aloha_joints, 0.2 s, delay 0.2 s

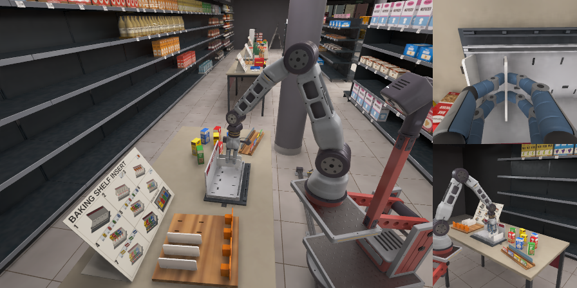R joints 39 20 123 5 32 -113, 664 -281 88, 10 -2 -100, 34 94 2, 0, tips 19 -4 145, 18 9 146, -18 8 145, -18 -5 146. Torso joints 368. Base. Camera 880 684 747, -13 -86 -49, -99 16 -4
[0.679, 0.348, 2.145, 0.087, 0.564, -1.975, 0.00, 0.019, -0.004, 0.145, 0.018, 0.009, 0.146, -0.018, 0.008, 0.145, -0.018, -0.005, 0.146, 0.368, 0.000, 0.000, 0.000]

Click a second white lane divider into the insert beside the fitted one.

[0.677, 0.365, 2.150, 0.077, 0.545, -1.966, 0.00, 0.019, 0.027, 0.123, 0.018, -0.036, 0.112, -0.018, -0.033, 0.114, -0.018, 0.037, 0.111, 0.368, 0.000, 0.000, 0.000]
